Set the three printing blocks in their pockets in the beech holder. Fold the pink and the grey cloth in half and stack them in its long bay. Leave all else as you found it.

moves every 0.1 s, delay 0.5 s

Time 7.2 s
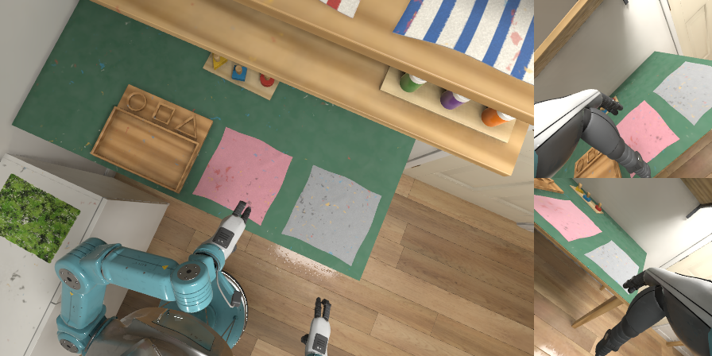C584 R533735174500600500543500590096t515488623i521606624m504606625e559734109 L481695239500600500457500410096t515512623i521394624m504394625e403675222

hold
B503501496
B511503485
B522505469
B533507455
B541508444
B547509435
B551509430
B552509429
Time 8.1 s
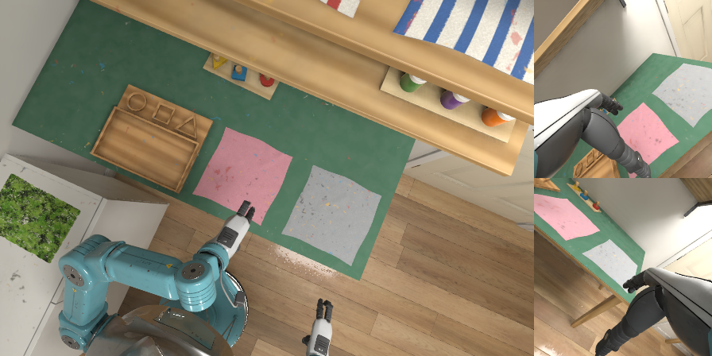C584 R536735172500600500547500588096t515488623i521606624m504606625e559734108 L487695241500600500453500412096t515512623i521394624m504394625e409675227

B550509431
B545509436
B539508445
B531506457
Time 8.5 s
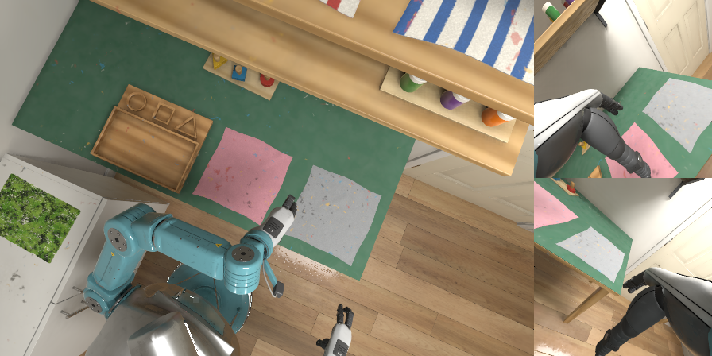C584 R551735168500600500563500578096t515488623i521606624m504606625e560734100 L516695245500600500437500422096t515512623i521394624m504394625e436675246

B521504471
B510502486
hold
hold
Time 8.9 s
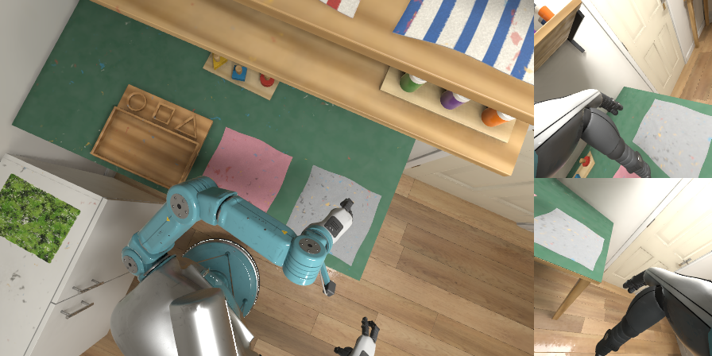C584 R564735161500600500577500564096t515488623i521606624m504606625e560734092 L545695243500600500423500436096t515512623i521394624m504394625e466675260

hold
hold
hold
hold
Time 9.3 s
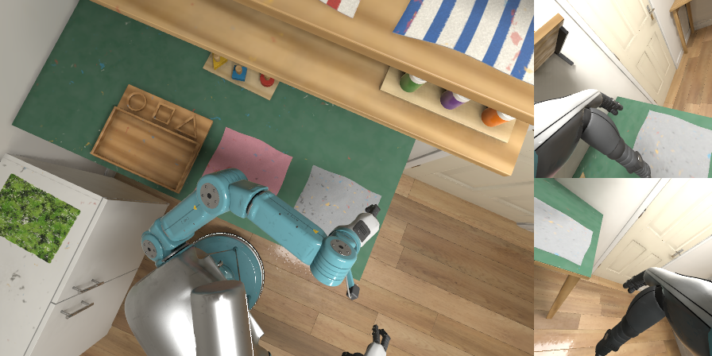C584 R568735158500600500580500560096t515488623i521606624m504606625e560734090 L553695241500600500419500441096t515512623i521394624m504394625e476675262

L492508519500498500500t500497501i500503501m500504500
L485516539500496500500t500491501i500509501m500509500
L481520550500496500500t500488501i500511501m500512500
L481519548500496500500t500488500i500512500m500512500e476512536
L481519546500495501500t500489500i500511500m500512500e474512532
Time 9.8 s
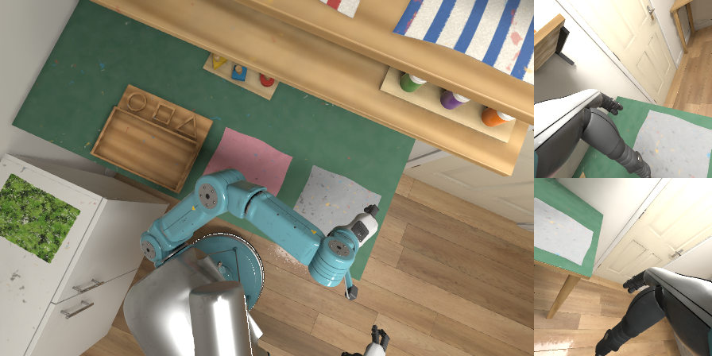C584 R567735158500600500580500560096t515488623i521606624m504606625e560734090 L553695241500600500420500441096t515512623i521394624m504394625e475675262

L481519547500495501500t500488500i500511500m500512500e475513529
L482520548500496500500t500488500i500511500m500512500e475516528
L482520548500496500500t500496500i500501500m500501500e474517526
L482519547500495500500i500501500m500501500e475516522
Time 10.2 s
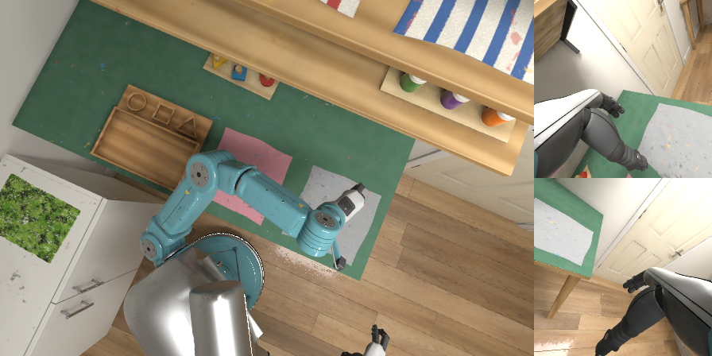C584 R568735159500600500580500560096t515488623i521606624m504606625e560734090 L545703259500600500423500436078t515500624i521407626m504406625e466680278

L481519547500495500500e474516520
L481519547500495501500t500497500i500504500m500503500
L481519547500495501500t500499500i500502500
L482520547500496500500t500498500m500501500
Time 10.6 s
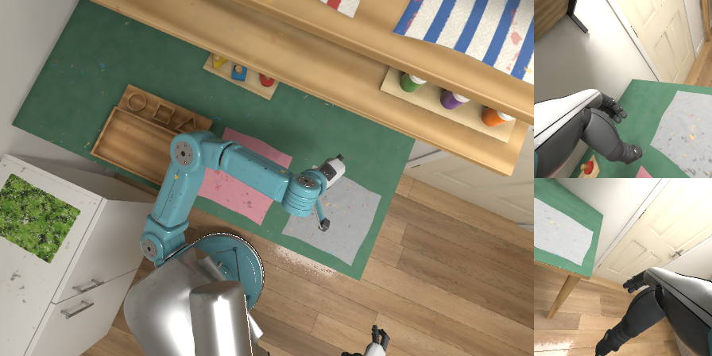C584 R568735158500600500580500560096t515488623i521606624m504606625e560734090 L537711279500600500428500431053t515487624i521419626m504419625e455687290

L482520547500496500500t500494499i500504499m500502499
L481519547501495500500t500499500i500501500m500501500e479513509
L481518547501495500500t500496500i500504500m500502500e480511507
L481519547500496500500t500501500i500499500m500501500
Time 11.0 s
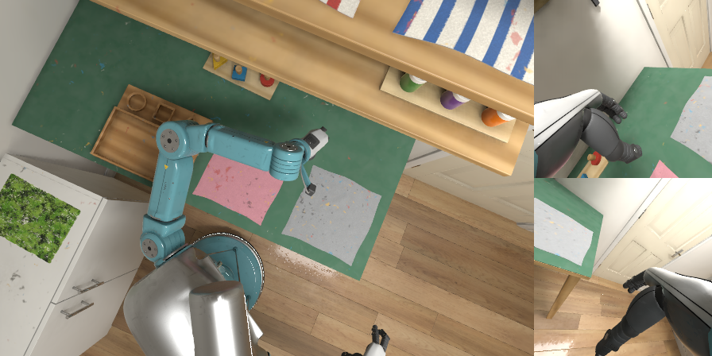C584 R568735158500600500580500560096t515488623i521606624m504606625e560734090 L529719299500600499433499426052t515487625i521420626m504420625e445694298

L482520548500496500500
L482519548501495500500
L481519547501495500500
L481519547500495500500
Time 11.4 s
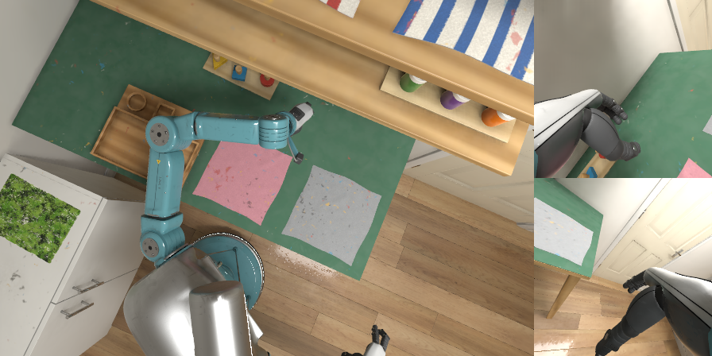C584 R568735158500600500580500560096t515488623i521606624m504606625e560734090 L521727319500600500438500422047t515484624i521423625m504421625e435700302

L482520547500496500500e495508502
L482520546501496500500e499507502
L483519544501495500500e501508501
L484521540501496499500e503509502
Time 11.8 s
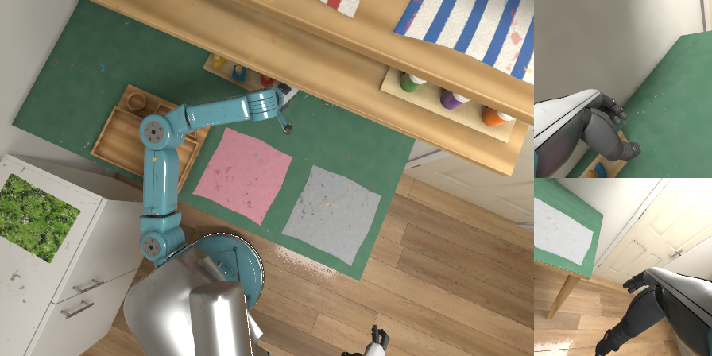C584 R568735158500600500580500560096t515488623i521606624m504606625e560734090 L513736340500600500443500418048t515485624i521422625m504422625e430707304

L487522535500497500500
L492514521500498500500
L497505507
hold
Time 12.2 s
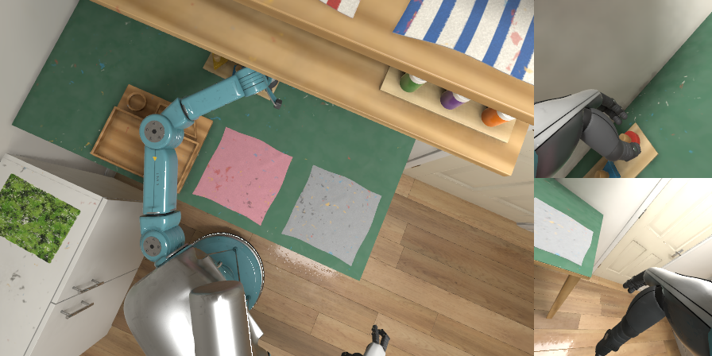C584 R568735158500600500580500560096t515488623i521606624m504606625e560734090 L506743357500600500448499415048t515485624i521421625m504422625e429709305

hold
L501509500t500497500i500503500m500502500
L501517500t500495500i500505500m500504500
L500521500m500504500
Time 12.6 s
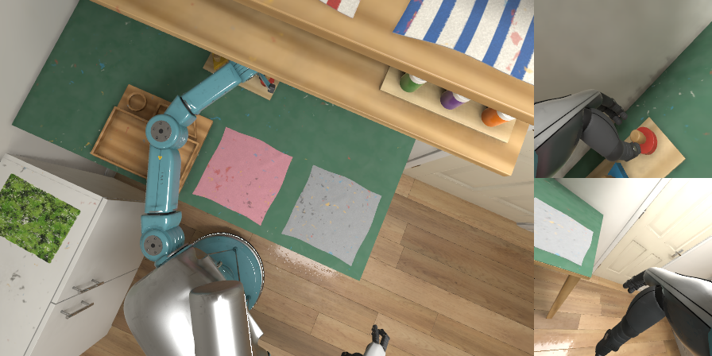C584 R568735158500600500580500560096t515488623i521606624m504606625e560734090 L501750369500600499451499413048t515485624i521421625m504422625e431713305

L500519499t500496500i500505500m500504500
L500516499t500497500i500504500m500504500
L500513500t500497500i500504500m500504500
Lt499497500i500504500m500504500
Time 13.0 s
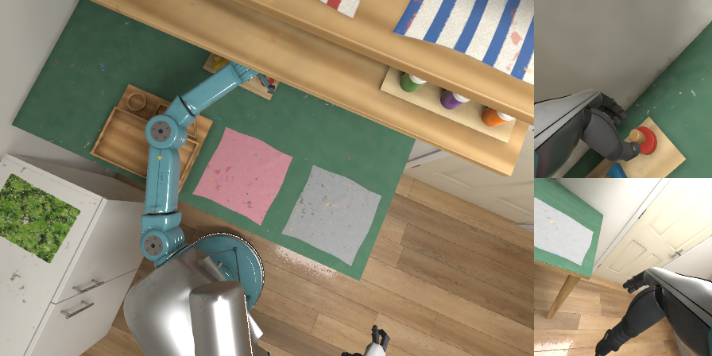C584 R568735158500600500580500560096t515488623i521606624m504606625e560734090 L501754369500600500451500413043t516482624i521424625m504424625e431714305

L500502500t499496500i500504500m500504500
Lt500496500i500504500m500504500
L500500500t500496500i500504500m500504500
Lt500496500i500504500m500504500
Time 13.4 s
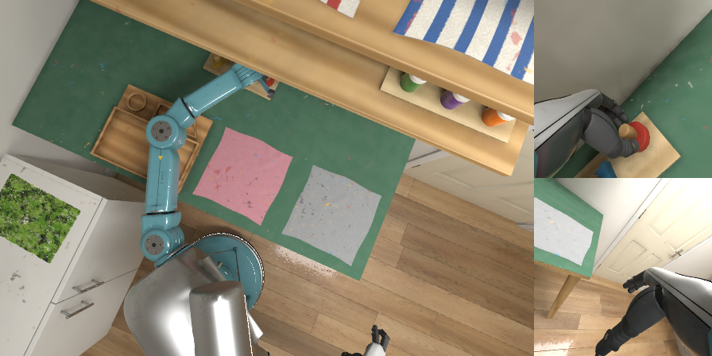C584 R568735158500600500580500560096t515488623i521606624m504606625e560734090 L501760369500600500451500413035t516479624i521429625m504429625e430717306

Lt500496500i500504500m500504500
Lt500496500i500505500m500504500
Lt500496500i500505500m500504500
Lt500501500i500499500m500504500
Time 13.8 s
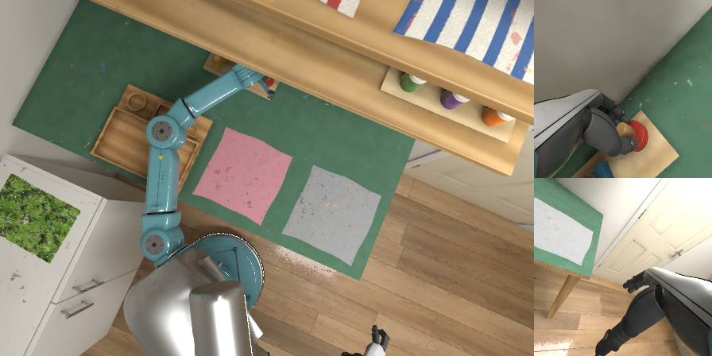C584 R568735158500600500580500560096t515488623i521606624m504606625e560734090 L501761369500600500451500413025t515474624i521435625m504434625e430717306

L500498500i500499500m500504500
L500490500t500496499i500503499m500499500
L498480499t501490498i500507499m500500499
L490468498t500491498i500506499
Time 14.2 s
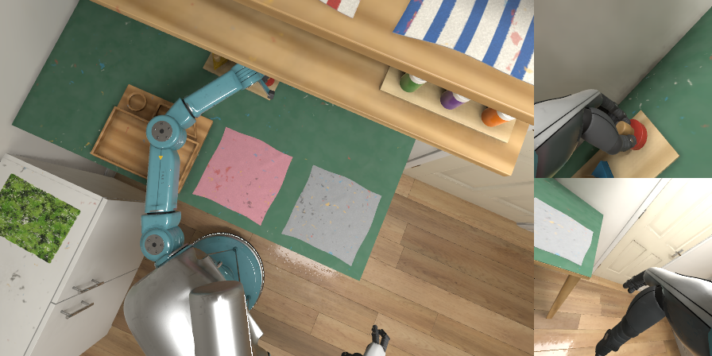C584 R568735158500600500580500560096t515488623i521606624m504606625e560734090 L501762369500600500451500413017t515471625i521439626m504439625e430717306

L479461496t500495499i500504499
L468465494t501494499e470489497
L460475493i499505498m500502499e462493496
L452488492500499500500t501492498i499506498
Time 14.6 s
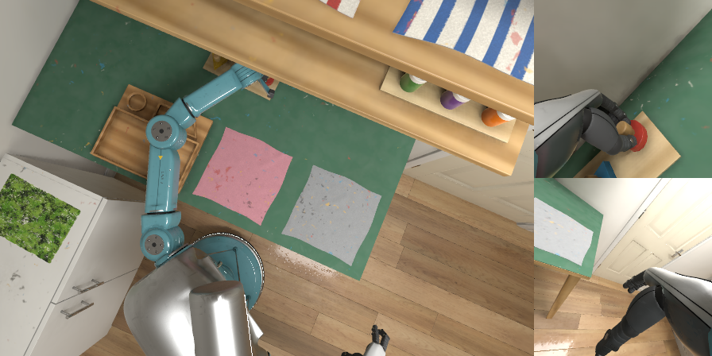C584 R568735158500600500580500560096t515488623i521606624m504606625e560734090 L501757369500600500451500413015t515470624i521439626m504440625e430716306

L448496490t501491498i499507498
L446498490t501490497m500502499
L446498490i500508497
L446499490
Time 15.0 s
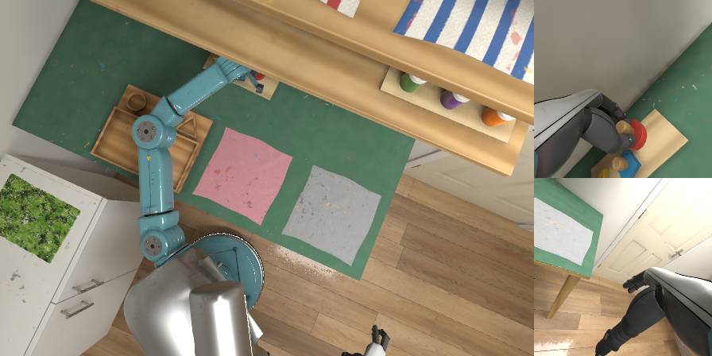C584 R568735158500600500580500560096t515488623i521606624m504606625e560734090 L489743366500600500451500413015t515469624i521439626m504440625e418712305

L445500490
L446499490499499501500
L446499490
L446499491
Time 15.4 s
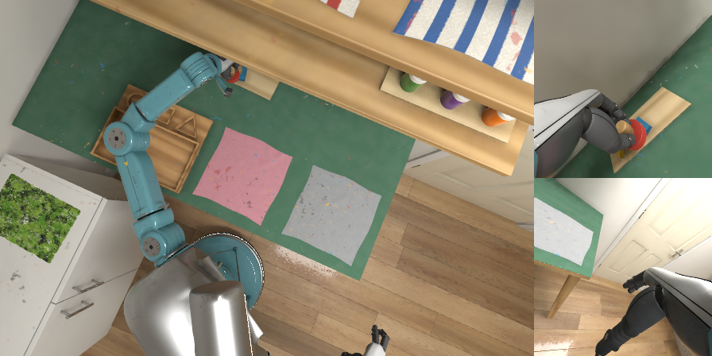C584 R568735158500600500580500560096t515488623i521606624m504606625e560734090 L466742362501600501452501412014t515469624i521439626m504440624e398717300

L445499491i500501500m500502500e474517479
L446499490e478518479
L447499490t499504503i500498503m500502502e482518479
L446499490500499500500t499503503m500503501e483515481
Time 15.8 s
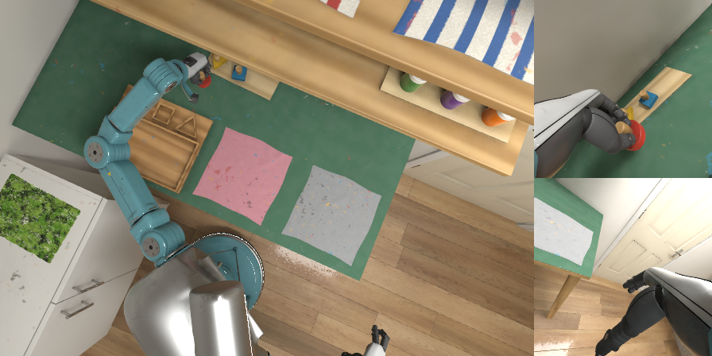C584 R568735158500600500580500560096t515488623i521606624m504606625e560734090 L443742358500600500453500412005t516463623i521446623m504441624e383724292

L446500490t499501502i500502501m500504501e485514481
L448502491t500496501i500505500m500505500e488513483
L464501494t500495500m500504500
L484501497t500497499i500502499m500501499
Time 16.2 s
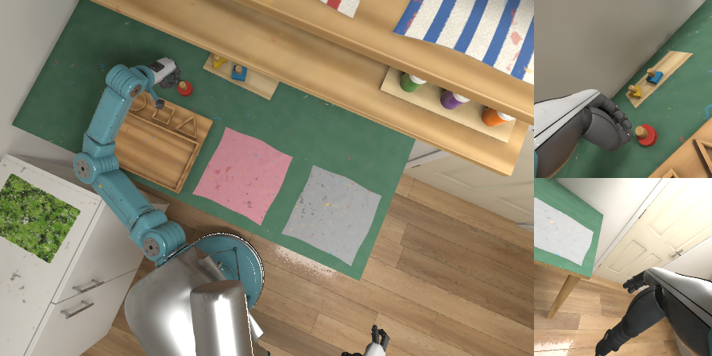C584 R568735159500600500580500560096t515488623i521606624m504606625e560734090 L420741353500600500453500412001t516461622i521446624m504443625e373731283

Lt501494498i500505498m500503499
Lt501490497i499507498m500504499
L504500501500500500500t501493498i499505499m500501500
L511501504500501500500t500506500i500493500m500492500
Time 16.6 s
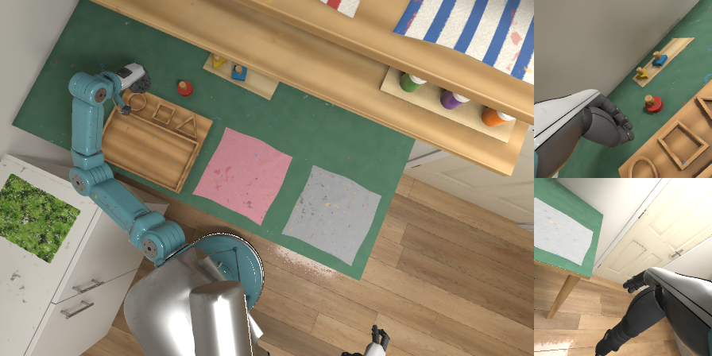C584 R567735158500600500580500560096t515488623i521606624m504606625e560734090 L400741349501600501453501411000t515460625i521448626m504448626e368737275

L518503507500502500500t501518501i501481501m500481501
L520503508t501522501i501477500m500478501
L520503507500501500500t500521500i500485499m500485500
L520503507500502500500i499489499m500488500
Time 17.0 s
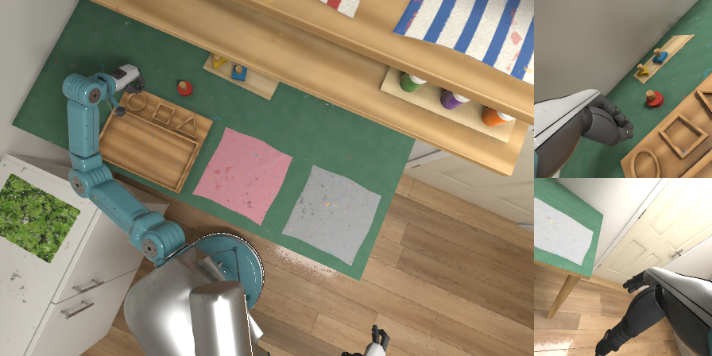C584 R568735158500600500580500560096t515488623i521606624m504606625e560734090 L399741349500600500453501411000t515458624i521449626m504450625e368737275

L520503508
L520503508500502500500t500502500
L519504507i500498500
L518505507500502500500
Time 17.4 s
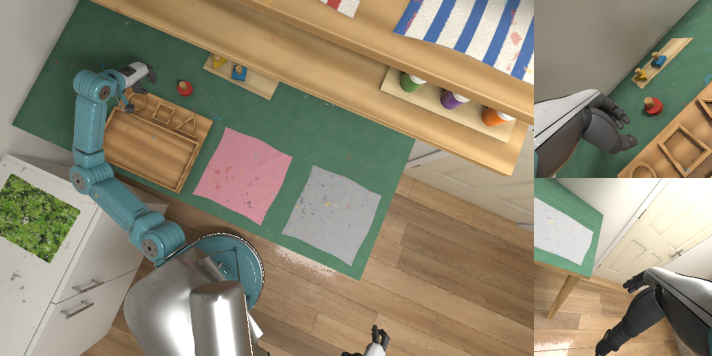C584 R568735158500600500580500560096t515488623i521606624m504606625e560734090 L407743352500600500452500412035t515479625i522428626m504429626e369734278

L517506506
L516507506
L514509505500501500500
L513511505
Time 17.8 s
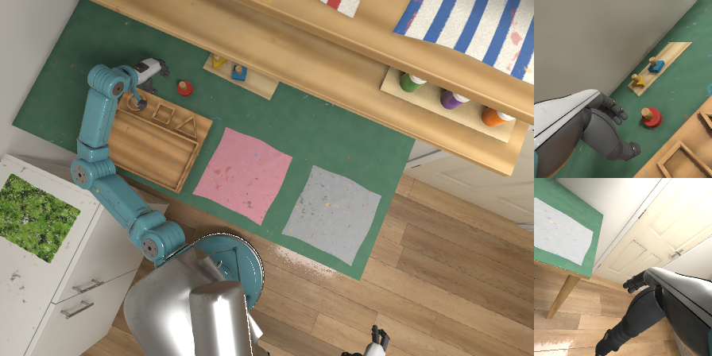C584 R568735158500600500580500560096t515488623i521606624m504606625e560734090 L416744356500600500449500414048t515485625i521422626m504422626e372732282

L513511505500501499500
L513511504500501499500
L510509503500501500500
L505505502
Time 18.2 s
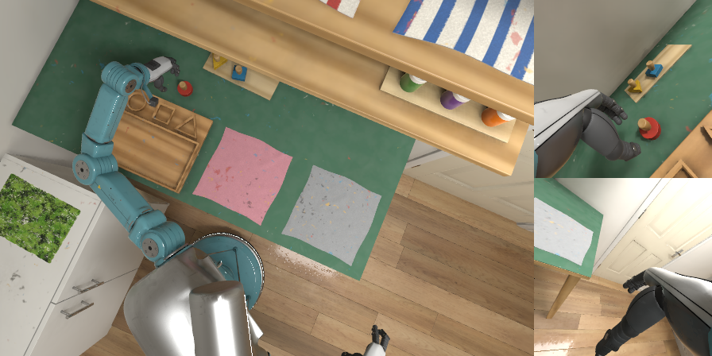C584 R568735158500600500580500560096t515488623i521606624m504606625e560734090 L422747358500600500448499415048t515485625i521422626m504422626e374730284

hold
hold
L501507499t500497500i500503500m500503500e500506498
L502516499t500494500i500505500m500506500
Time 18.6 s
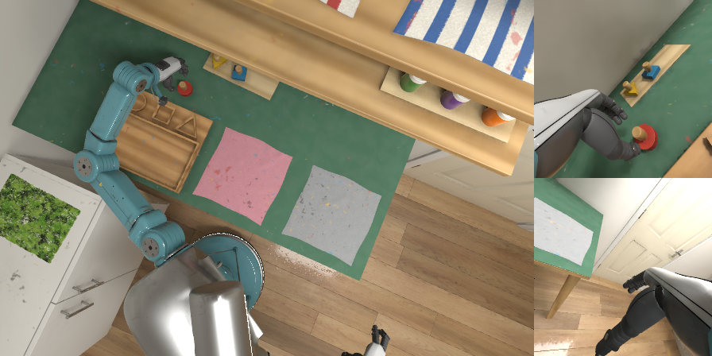C584 R568735158500600500580500560096t515488623i521606624m504606625e560734090 L428752360500600499447499416048t515485625i521422626m504422626e376729285

L502520499i500505500
L501519499t500495500i500505500m500506500
L501516499t500495500i500505500m500506500
L500513500t500495500i500506500m500506500
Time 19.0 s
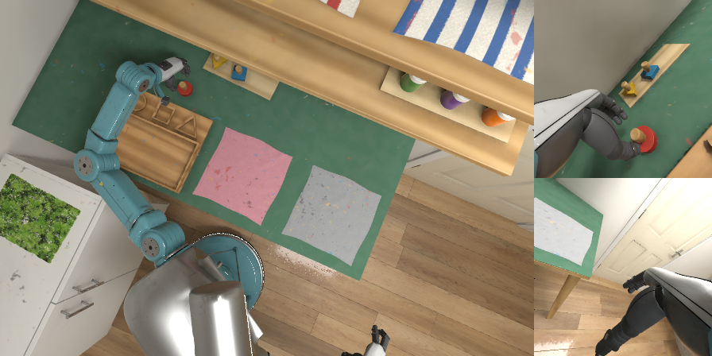C584 R568735158500600500580500560096t515488623i521606624m504606625e560734090 L428752360500600500446500416048t515485625i521422626m504422626e376729286

L500508500t500495500i500506500m500506500
Lt500495500i500506500m500506500
Lt500495500i500506500m500506500
Lt500494500i500506500m500506500
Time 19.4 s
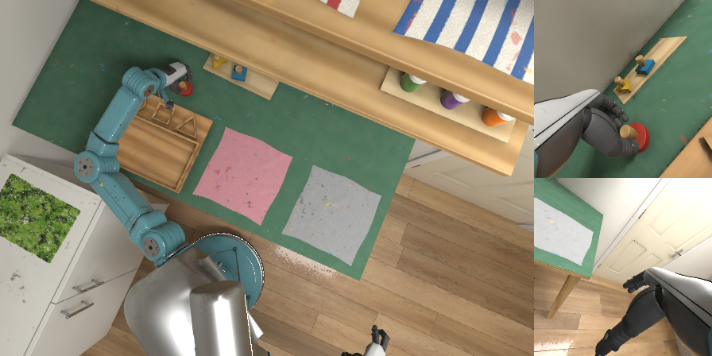C584 R568735158500600500580500560096t515488623i521606624m504606625e560734090 L429761360500600500446500416033t515478625i521429626m504430626e374731284

Lt500494500i500506500m500506500
Lt500500499i500506499m500501499
Lt500497499i500503500m500502499
Lt500492498i500503499m500503499
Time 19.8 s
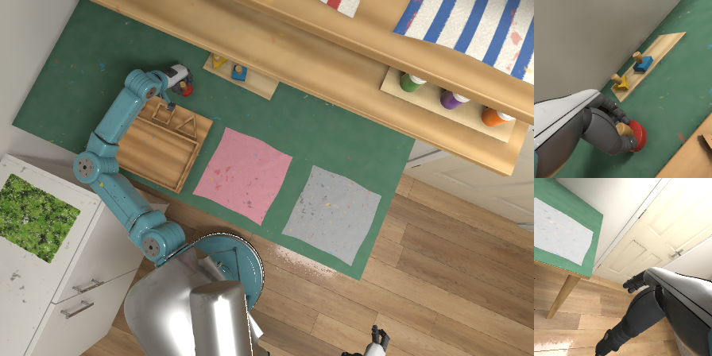C584 R568735158500600500580500560096t515488623i521606624m504606625e560734090 L429763360500600500446500416020t515472625i521436626m504438626e374732284

Lt501487497i500504498m500504498
L500498500t501485496i500506497m500505498
L500490500
L498480500t500488497m501506498
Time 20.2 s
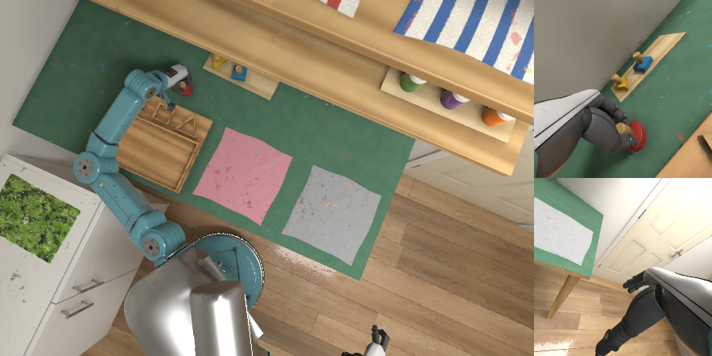C584 R568735158500600500580500560096t515488623i521606624m504606625e560734090 L429763360500600500446500416015t515471625i521442626m504440626e374732284

L490468497500501500500
L481460494500502500500
L472463491500504500500t500490497i499505499m500505498
L465472489500506500500t500489497e496506494
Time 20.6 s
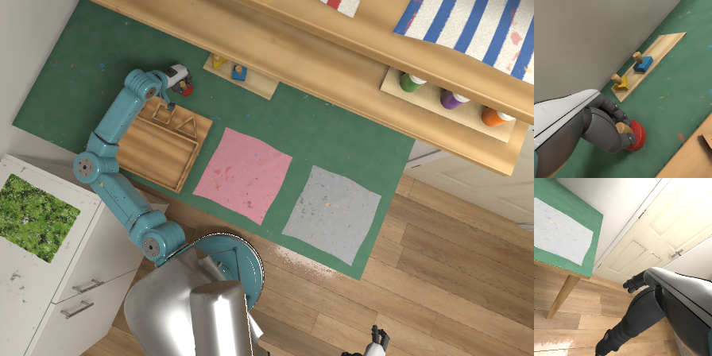C584 R568735158500600500580500560096t515488623i521606624m504606625e560734090 L429761360500600500446500416012t516468624i521442625m504440626e374731284

L456483487500508500500i499506498m500506498e492509491
L451492485500509501500e490510488
L450499485499510501500e491509488
L455503486499510500500e492508489
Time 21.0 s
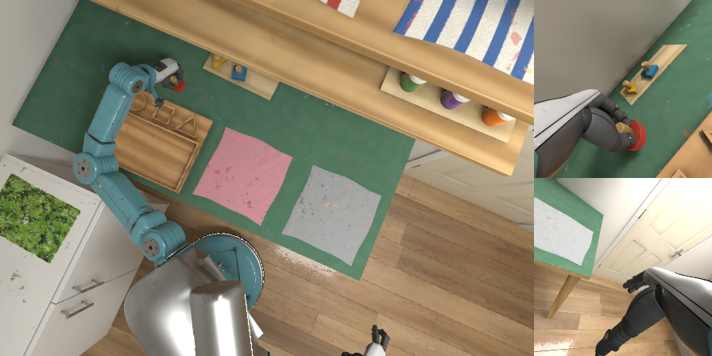C584 R568735158500600500580500560096t515488623i521606624m504606625e560734090 L421747357500600500444500417012t516468625i521442625m504440626e374730284

L465511489500507500500e492509488
L474520492e492512487
L481526495499501501500
L484526495
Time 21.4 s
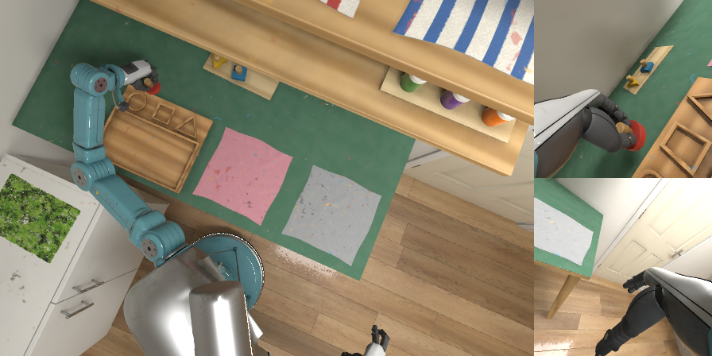C584 R568735158500600500580500560096t515488623i521606624m504606625e560734090 L402742351500600500434500425012t516468625i521442625m504441626e370735279

L490517497
hold
hold
hold
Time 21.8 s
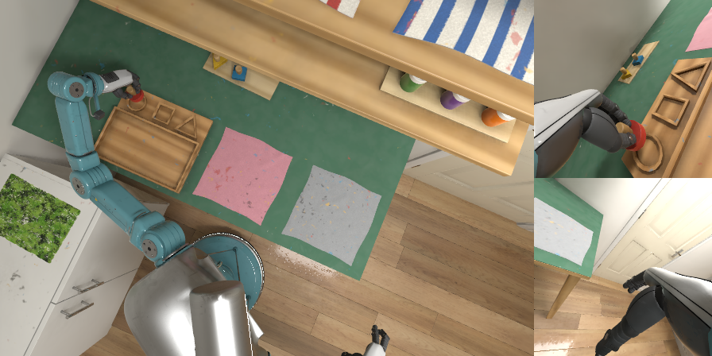C584 R568735158500600500580500560096t515488623i521606624m504606625e560734090 L390749348500600500429500430012t516468625i521442625m504441626e367739273

L501504499
L503509498
L502510499
L501509500
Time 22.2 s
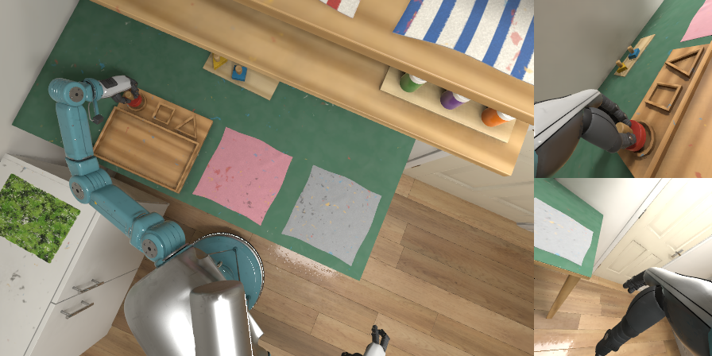C584 R568735158500600500580500560096t515488623i521606624m504606625e560734090 L387754347500600500429499430012t516468625i521442625m504441626e366741271

L500508500500500499500
L500507500
L500504500
hold
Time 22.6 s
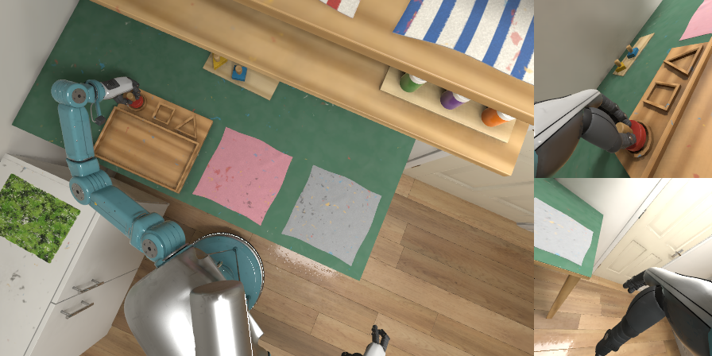C584 R568735158500600500580500560096t515488623i521606624m504606625e560734090 L388757346499600500429499430012t516468625i521442625m504441626e365742270

hold
L500501500t499494498i500503499m500503499
L500500500t499500500i500501500m500501500
Lt500501500i500499500m500499500
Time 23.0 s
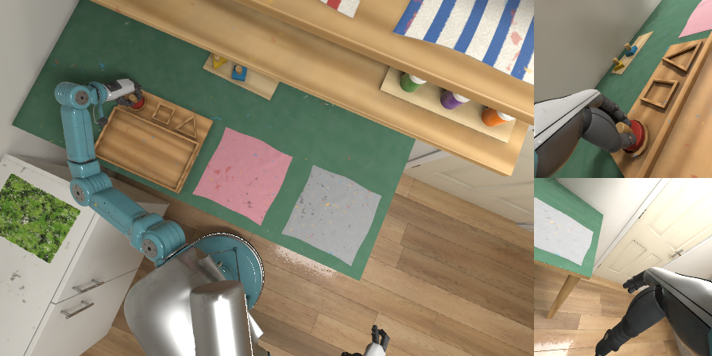C584 R568735158500600500580500560096t515488623i521606624m504606625e560734090 L388759346500600500429500430012t516469625i521442625m504441626e365743269

L499499500t500501500i500498500m500498500
L499498500t500502500i500497500m500497500
L500496500t500503500i500497500m500497500
L501492500t500508500i500491500m500490500
L500487500t500511500i500486500m501486500
L500481500t500511500i500486500m501486500
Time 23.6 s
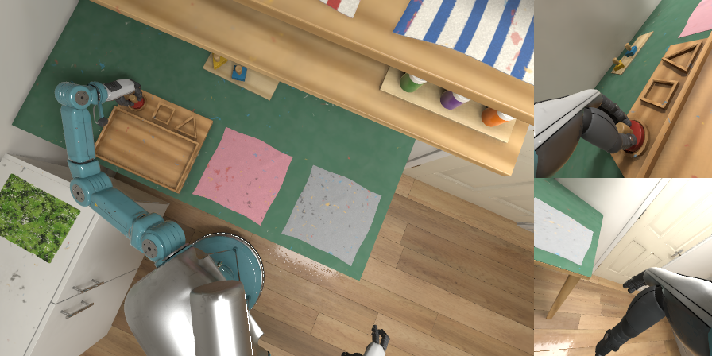C584 R568735158500600500580500560096t515488623i521606624m504606625e560734090 L388759346500600499429500430015t516471625i521440625m503440626e365743269

L503476501i500491500e506493511
L517474505500499500500
L533475510500497500500
L544484513500496501500
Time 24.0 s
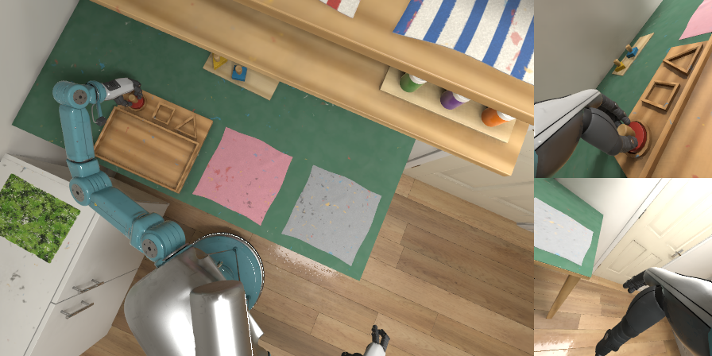C584 R568735158500600500580500560096t515488623i521606624m504606625e560734090 L388756346500600500429500430033t516478625i521431625m504430626e365741270

L548493515500496500500
L549499515500496500500
L550500515500496500500
L550501514501496500500
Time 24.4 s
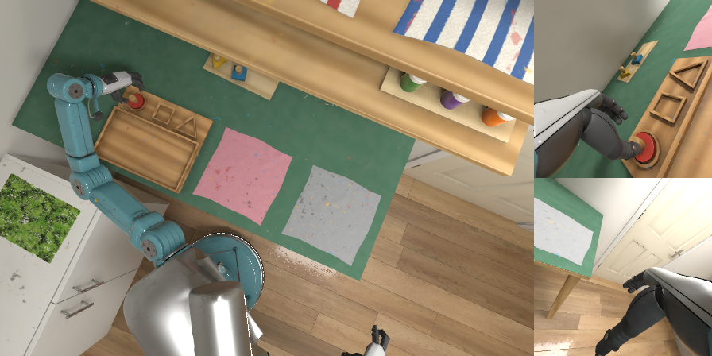C584 R568735158500600500580500560096t515488623i521606624m504606625e560734090 L395745348500600500430500429048t515485625i521422625m504421626e368737276

L549501514501496499500
L549501515501496499500
L550501515500496500500
L550501515500496500500
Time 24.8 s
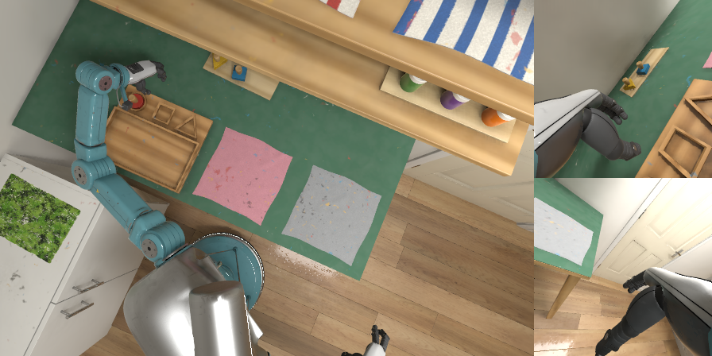C584 R568735158500600500580500560096t515488623i521606624m504606625e560734090 L415743355500600499434499424048t516485625i521422625m504421626e373731283

L549501515501495500500
L549501515501495500500
L549501514501496499500
Re500500500 L548503514501496499500e536484514
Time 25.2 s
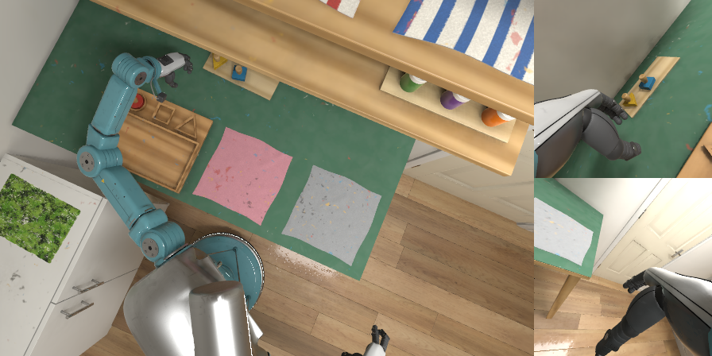C584 R568735158500600500580500560096t515488623i521606624m504606625e560734090 L437744361500600499439499421048t516485625i521422625m504421626e382724291

L546506514501496500500
L541511513501497500500
L534518510500497500500
L520513506
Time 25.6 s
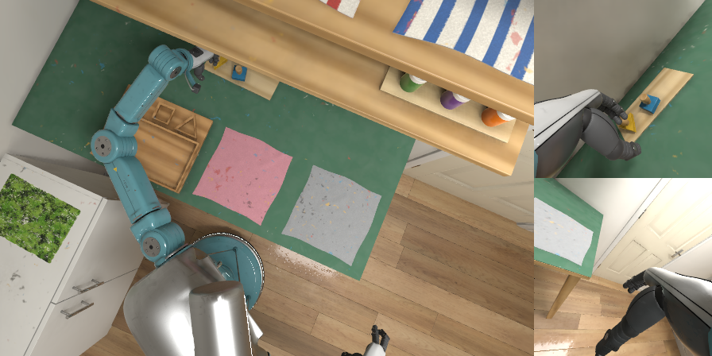C584 R568735158500600500580500560096t515488623i521606624m504606625e560734090 L458744368500600499445499417048t516485625i521422625m504421626e396718299

L507505502
hold
L499500500
L499502500t500495500i500503500m500504500
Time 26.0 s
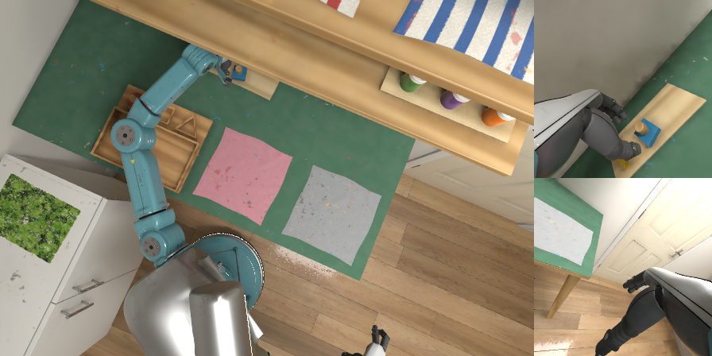C584 R568735158500600500580500560096t515488623i521606624m504606625e560734090 L475749373500600499449499414048t516485625i521422625m504421626e411714304

L500508500t500493500i500505500m500506500
L500516500t500493500i500505500m500506500
L500520500t499494500i500505500m500506500
L500520500t499494500i500505500m500506500
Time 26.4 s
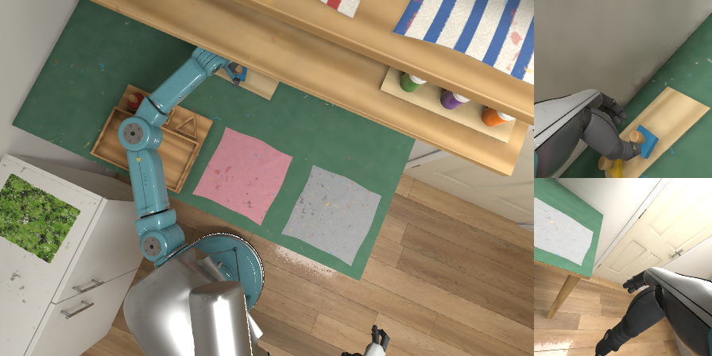C584 R568735158500600500580500560096t515488623i521606624m504606625e560734090 L477750374500600499449499414048t516485625i521422625m504421626e413714304

L500516500t500495500i500505500m500506500
L500513499t500494500i500506500m500506500
L500507499t500494500i500505500m500506500
Lt500494500i500506500m500506500
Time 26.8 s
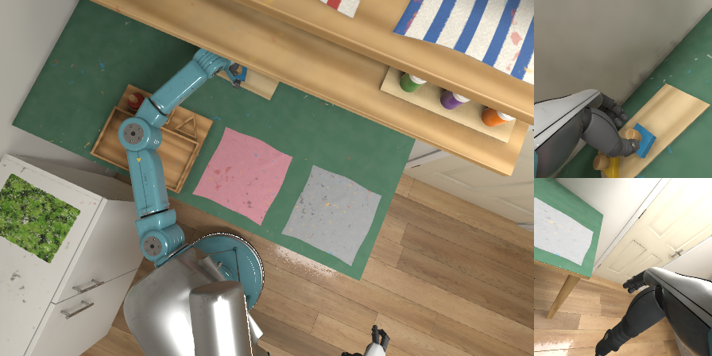C584 R568735158500600500580500560096t515488623i521606624m504606625e560734090 L477756374500600499449499414034t515477625i521428625m504428626e412716304

Lt500494500i500506500m500506500
Lt500498499i500506500m500501499
Li500506500
Lt500493498i500502499m500504499
